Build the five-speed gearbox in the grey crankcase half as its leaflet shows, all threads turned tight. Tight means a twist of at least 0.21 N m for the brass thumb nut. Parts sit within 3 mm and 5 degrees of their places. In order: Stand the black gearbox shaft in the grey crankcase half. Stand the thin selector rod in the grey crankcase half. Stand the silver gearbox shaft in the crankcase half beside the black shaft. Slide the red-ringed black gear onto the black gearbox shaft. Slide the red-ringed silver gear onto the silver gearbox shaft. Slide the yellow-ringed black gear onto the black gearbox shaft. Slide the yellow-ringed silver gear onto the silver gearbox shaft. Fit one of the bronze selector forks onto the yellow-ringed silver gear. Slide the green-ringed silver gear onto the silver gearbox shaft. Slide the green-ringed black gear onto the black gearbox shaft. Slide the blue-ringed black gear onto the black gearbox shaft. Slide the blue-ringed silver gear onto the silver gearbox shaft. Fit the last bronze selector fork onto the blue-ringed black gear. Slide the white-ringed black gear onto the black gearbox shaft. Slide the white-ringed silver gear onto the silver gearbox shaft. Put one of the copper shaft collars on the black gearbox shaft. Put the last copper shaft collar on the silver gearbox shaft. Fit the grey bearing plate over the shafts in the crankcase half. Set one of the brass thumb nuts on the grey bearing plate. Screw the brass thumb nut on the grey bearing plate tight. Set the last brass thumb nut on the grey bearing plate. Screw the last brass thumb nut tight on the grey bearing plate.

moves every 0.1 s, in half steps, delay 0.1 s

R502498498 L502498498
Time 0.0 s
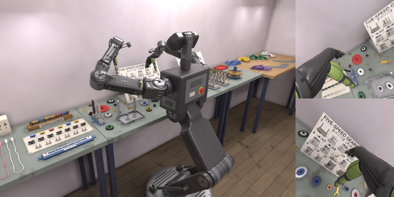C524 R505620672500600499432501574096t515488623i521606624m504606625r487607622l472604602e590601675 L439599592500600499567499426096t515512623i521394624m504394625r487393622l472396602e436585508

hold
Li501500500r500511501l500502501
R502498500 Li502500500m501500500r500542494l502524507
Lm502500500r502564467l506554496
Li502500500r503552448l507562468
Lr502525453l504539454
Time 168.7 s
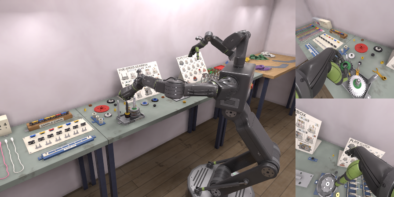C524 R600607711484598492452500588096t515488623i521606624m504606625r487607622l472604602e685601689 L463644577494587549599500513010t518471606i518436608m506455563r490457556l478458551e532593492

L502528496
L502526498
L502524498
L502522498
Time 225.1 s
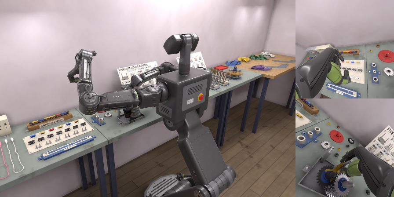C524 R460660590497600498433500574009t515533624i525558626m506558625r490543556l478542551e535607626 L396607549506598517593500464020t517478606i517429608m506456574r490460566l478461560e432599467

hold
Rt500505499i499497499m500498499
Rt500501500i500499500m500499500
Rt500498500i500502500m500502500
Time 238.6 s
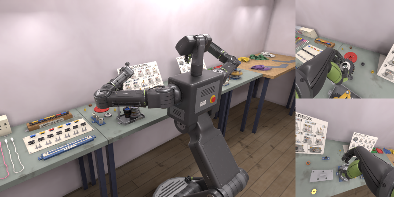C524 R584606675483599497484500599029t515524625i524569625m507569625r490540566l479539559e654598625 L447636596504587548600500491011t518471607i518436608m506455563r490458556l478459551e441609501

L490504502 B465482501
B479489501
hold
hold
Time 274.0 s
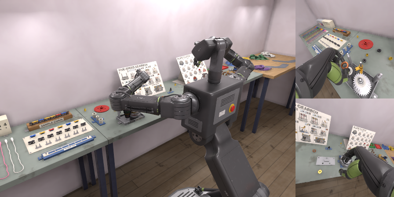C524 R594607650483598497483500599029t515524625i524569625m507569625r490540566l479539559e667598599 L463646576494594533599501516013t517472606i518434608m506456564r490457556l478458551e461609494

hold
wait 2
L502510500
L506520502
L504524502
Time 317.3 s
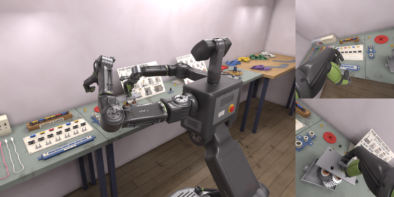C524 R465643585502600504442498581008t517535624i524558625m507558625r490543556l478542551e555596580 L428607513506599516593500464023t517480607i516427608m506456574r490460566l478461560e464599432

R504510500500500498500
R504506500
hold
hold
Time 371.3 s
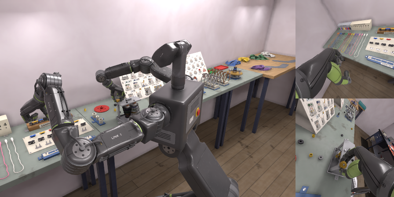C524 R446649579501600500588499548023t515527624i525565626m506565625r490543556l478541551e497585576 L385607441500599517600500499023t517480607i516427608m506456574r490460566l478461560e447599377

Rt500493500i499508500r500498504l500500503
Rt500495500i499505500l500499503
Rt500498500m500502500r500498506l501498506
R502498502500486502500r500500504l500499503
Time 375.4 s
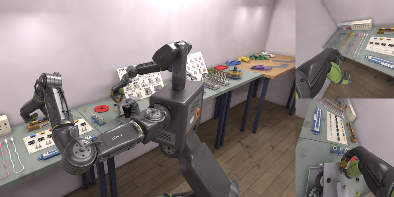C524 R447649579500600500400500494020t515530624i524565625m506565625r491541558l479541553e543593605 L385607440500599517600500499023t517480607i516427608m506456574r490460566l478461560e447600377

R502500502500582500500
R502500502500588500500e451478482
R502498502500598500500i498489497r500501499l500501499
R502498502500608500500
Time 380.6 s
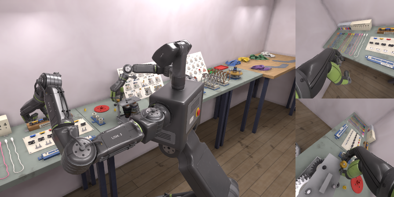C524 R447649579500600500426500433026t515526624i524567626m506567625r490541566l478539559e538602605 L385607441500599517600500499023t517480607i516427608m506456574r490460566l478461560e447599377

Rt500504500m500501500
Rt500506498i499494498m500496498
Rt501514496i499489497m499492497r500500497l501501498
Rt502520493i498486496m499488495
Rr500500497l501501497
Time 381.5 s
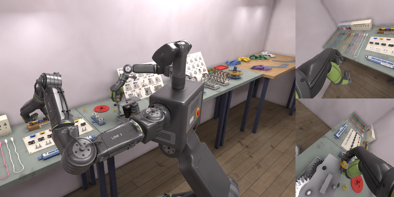C524 R446649579500600500423500436020t515529624i523564626m506564625r490541561l479540555e538602605 L385607441500599517600500499023t517480607i516427608m506456574r490460566l478461560e447599377

R504498502500578500500r500501497l500501498
R504500502500580500500e518468501
R504500502500580502500
R504498502500580500500t501519494r499501498l500501498e492468494
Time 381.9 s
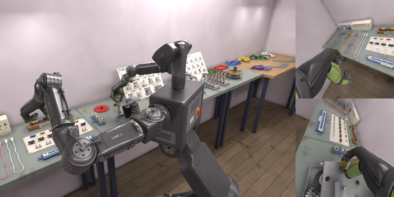C524 R447649579500600500401500485020t515530624i523565626m506565625r490541558l479541553e543597606 L385607440500598517600500499023t517480607i516427608m506456574r490460566l478461560e447599377

R504498502500584500500
R504500502500586500500
R504500502500594500500e441480481
R504498502500606500500
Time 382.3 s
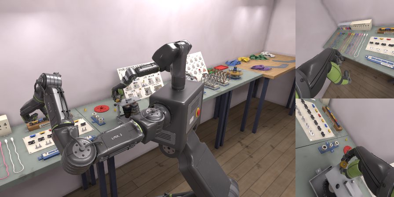C524 R447649579500600500411500546020t515530624i524565626m506564625r490542556l478542552e539592604 L385608440500599517600500499023t517480607i516427608m506456574r490460566l478461560e447599377

R502498502500614500500
R502498502500616500500e402490452
R504498502500614500500
R504498500500614500500e415474438
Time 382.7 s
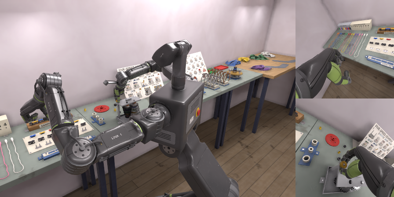C524 R446649579500600500473500596020t515529624i523564625m506564625r490542556l478542551e521589597 L385607441500599517600500499023t517480607i516427608m506456574r490460566l478461560e447599377

R504498500500614500500e423450425
R504498502500612500500e431454423
R504496502500614500500e439478429
R504496502500614500500
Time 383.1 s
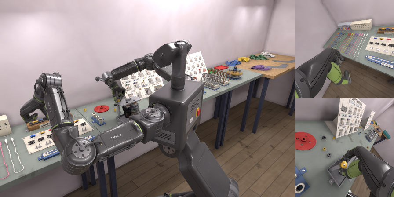C524 R446649579500600500554500584020t515529624i523564625m506564625r490542556l478542551e505582583 L385608440500599517600500499023t517480607i516427608m506456574r490460566l478461560e447599377

R504496500500584500500
R504496500500538500500t502521493r500501499
hold
hold
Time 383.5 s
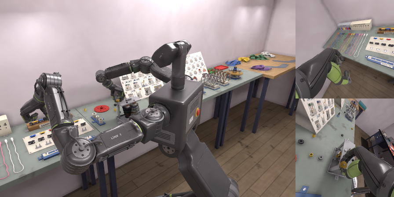C524 R446649579501600500588499548020t514529624i523564625m506564625r490543556l478542551e497585576 L385607441500599517600500499023t517480607i516427608m506456574r490460566l478461560e447599377

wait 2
Rt502515496i499492498m500493498
Rt501504499i500498499m500498499
Rt500499500i500501500m500501500
Rt500497500i500503500m500503500
Rt500495500i499506500m500505500r500500501
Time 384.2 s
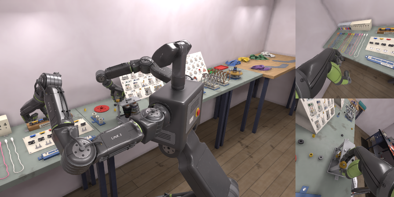C524 R446649579501600500587499549023t515527624i524565626m506565625r490543556l478542551e497585575 L385607441500599517600500499023t517480607i516427608m506456574r490460566l478461560e447599377

Rt500493500i500509500m500508500r500499502l500500503
Ri500506500m500506500r500498506l501498505
Rt500497500r500499504l501497504
Rr500497504l501498504
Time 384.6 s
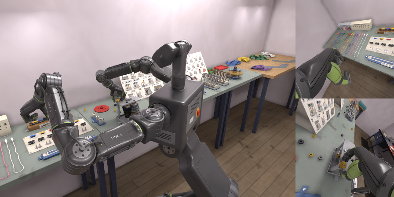C524 R446649579500600500587499549037t515520624i524573626m506573625r490541560l478541555e497585575 L385607441500599517600500499023t517480607i516427608m506456574r490460566l478461560e447599377

Rt500501500r500498503l501499503
R502498500500490502500r500499503l500500502
R502498500500454502500r500500502l500500502e516476509
R504498502500418500500r500500502
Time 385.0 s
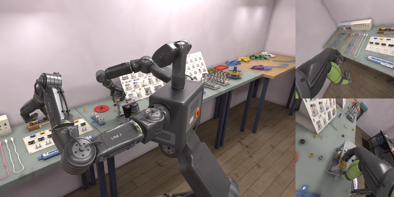C524 R446649579500600500584500555037t515521624i524573626m506573625r490539564l479539558e498585576 L385608441500599517600500499023t517480607i516427608m506456574r490460566l478461560e447599377

R506498502500400498500r500500502
R504498502500398500500r500501501e550466534
R504498502500398500500r500501501
R504498502500398500500
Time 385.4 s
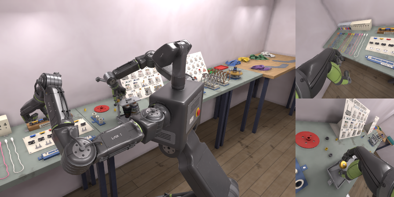C524 R446649579500600500526500597037t515521624i524573626m506573625r490540565l478539559e506577582 L385607441500599517600500499023t517480607i516427608m506456574r490460566l478461560e447599377

R504500500500398500500e568490547
R504498500500398500500
R504498502500398500500e580504547
R504498502500398500500
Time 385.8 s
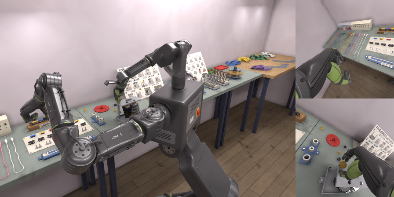C524 R447649579500600500452500588037t515521624i524573626m506573625r490540566l478539559e521575592 L385607441500598517600500499023t517480607i516427608m506456574r490460566l478461560e447599377

R504498502500400500500e578520541
R502498502500404500500
R502500502500416502500
R502500502498426502500
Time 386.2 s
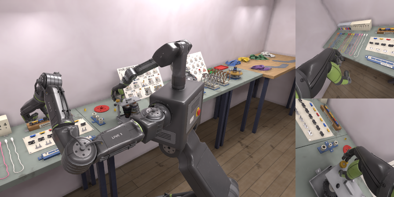C524 R447649579501600501406500533037t515521624i524573626m506573625r490540566l478539559e537578600 L385607441500598517600500499023t517480607i516427608m506456574r490460566l478461560e447599377

R502498504498430500500
R500498502500432500500
R500498502502432500500e503556514
R502498502502430500500e495576514
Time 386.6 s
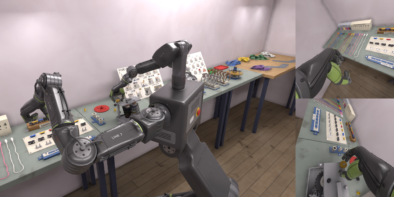C524 R447649579500600500402500483037t515521624i524573626m506573625r490540566l478539559e543584603 L385607441500599517600500499023t517480607i516427608m506456574r490460566l478461560e447599377

R504500502500422500500e482584509
R504500502500414500500
R502500500500436502500
R500498498500470502500
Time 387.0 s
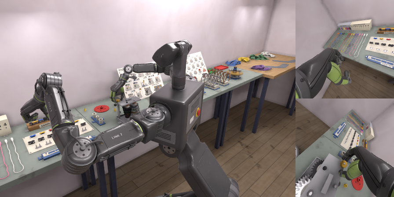C524 R447649580500600500426500432037t515521624i524573626m506573625r490540566l478539559e539599605 L385607441500599517600500499023t517480607i516427608m506456574r490460566l478461560e447599377

hold
R504498500
Rt500502500i500497500m500498500
Rt500505500i500494500m500495500
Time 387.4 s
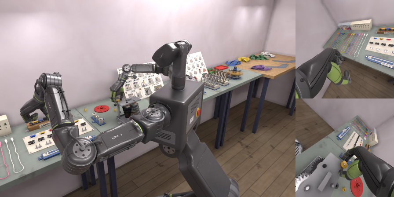C524 R447649579500600500431500428037t515521624i524573626m506573625r490540566l478539559e536601604 L385607441500599517600500499023t517480607i516427608m506456574r490460566l478461560e447599377

hold
Rt500505500i500494500m500495500
Rt500504500i500494500m500495500
Rt500504500i500499500m500495500
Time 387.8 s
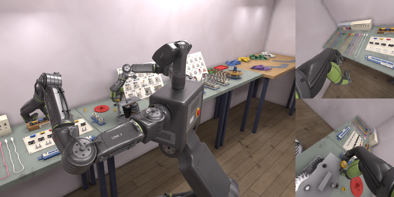C524 R447649579500600500431500428026t515526624i524567626m506568625r490540566l478539559e536600604 L385607441500599517600500499023t517480607i516427608m506456574r490460566l478461560e447599377

Rt500504500m500500499
Rt501508498i499493498m500496498
Rt502520493i498486496m499490496r500500497l500500498
Rt503525491i498484495m499486495l501500497
Rr500500497
Ri498485495r500500497l501501497
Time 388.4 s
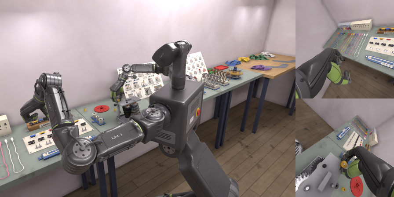C524 R447649579500600500431500428020t515530624i524565626m506565625r490540564l478539558e536600604 L385607441500599517600500499023t517480607i516427608m506456574r490460566l478461560e447599377

R504498502500502500500r500500497
R504498502500526500500l500501498
R504498502500558500500t503524491i497485495r500500497l500500498e532474507
R504498502500576500500t503525490i497484495m500488495l500500498
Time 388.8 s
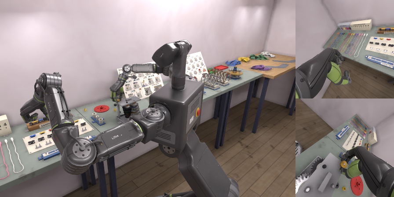C524 R446649579500600500426500433019t515530624i525564625m506565625r490540561l479540555e538600605 L385608441500599517600500499023t517480607i516427608m506456574r490460566l478461560e447599377

R504498502500580502500t504528488i497482494m500486494r500501497l500501498
R504498502500578502500t504531486i497480493m500484493l500501498
R502498502500576500500t504533486e500462494
R502498500500576500500t504532486i495479492m499483493r500501499l500501499
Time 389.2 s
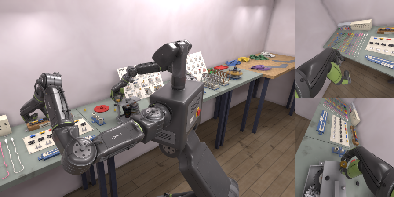C524 R447649579500600500401500483018t515531624i526564626m506565625r490541558l478541552e544593605 L385607440500598517600500499023t517480607i516427608m506456574r490460566l478461560e447599377

R502498500500578500500t504528488i495482493m499486494l500501499e475470489
R502498502498584500500t504525491i496484495m499488495
R502498502498596500500t504524491i497484495r499501499
R502498502500606500500t504523492i497485495m500489496e420478467
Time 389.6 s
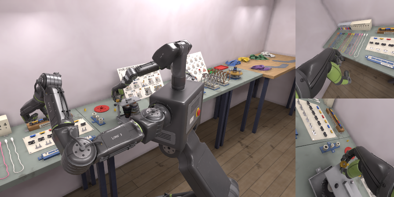C524 R447649579500600500408500540019t515530624i525564626m506564625r490542557l478542551e539587603 L385608440500599517600500499023t517480607i516427608m506456574r490460566l478461560e447599377

R502498502500608500500t504527489i496483494m500488495r499501499
R502498502500610500500t503524491i496485495m500490496e408486452
R502498502500610500500t504528489i496484494m500489495r500501500
R502498502500610500500t505531487i497482493m500487494
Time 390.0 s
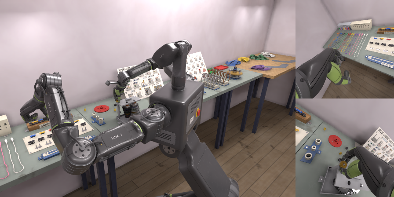C524 R446649579500600499463500593019t515529624i524563626m506564625r489542556l478542551e521583595 L385607441500599517600500499023t517480607i516427608m506456574r490460566l478461560e447599377

R504498502500608500500t506535484i497481492m500485493e425496441
R504496500500598500500e437478437
R502496496500580500500i496482493e452484446
R502496494498564500500t507532486i496483493m498486494e462492458
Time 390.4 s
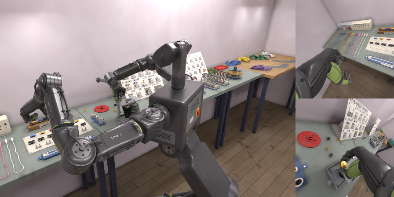C524 R446650579500600500539500592019t513529624i525563625m507564625r490543556l478542551e506582584 L385608441500599517600500499023t517480607i516427608m506456574r490460566l478461560e447599377

R502496494498556500500t506524491i497486495m499489496
R502496492498556500500t508527489i496484494m499486494e471512471
R504496490498556502500t509530488i496482494m499484493
R504496490498546502500t511533486i496481493m498481492
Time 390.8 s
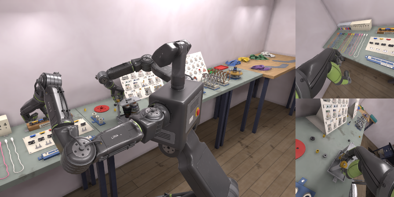C524 R446650579500600501572499570019t511531623i525563625m507566625r490543556l478542551e499582576 L385607441500599517600500499023t517480607i516427608m506456574r490460566l478461560e447599377

R504496490498524500500i496480492
Rt512531486i495478491
hold
hold
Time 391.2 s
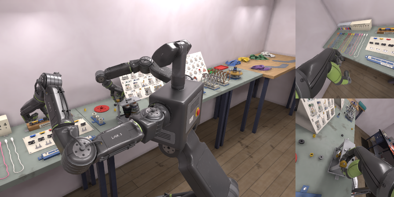C524 R446649579500600501587499549017t511532623i526564626m505565625r490543556l478542551e497585575 L385607441500599517600500499023t517480607i516427608m506456574r490460566l478461560e447599377

hold
Rt507518494i498487496m500491496
Rt500502500i500499500m500499500
Rt500498500i500502500m500502500
Rt500496500i499504500m500504500
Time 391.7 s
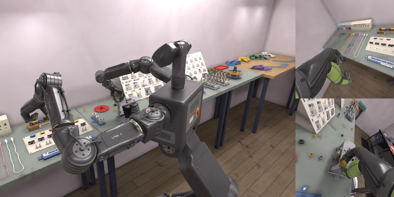C524 R446649578501600501587499549019t512531624i525566626m505565625r490543556l478542551e497585575 L385607441500599517600500499023t517480607i516427608m506456574r490460566l478461560e447599377

Rt500490500i499507499m500509500r500499502l500499501
Rt502490501i499505499m501508500r500497503l500498504
Rt502493501i499504499m501504500r500498506l501498506
Ri499501500r500500504l501499503
